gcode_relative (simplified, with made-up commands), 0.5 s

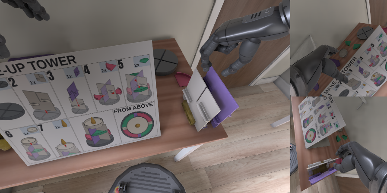R 401 -131 236, 0 0 -100, 43 90 0, 27, tips 15 26 124, 24 68 126, 6 68 125, -10 40 66, -21 39 60. L 350 261 342, 0 0 -100, -100 0 0, 96, tips 15 12 123, 21 -106 124, 4 -106 125, -13 -107 122, -28 -104 102. Base. Head 7 48. Camera 146 10 475, 54 8 -84, 12 -99 -2

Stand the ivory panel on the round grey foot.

T1 G91 G1 X-5.4 Y1.6 Z-11.5 A0.2 B0.1 C20.4 S27.1
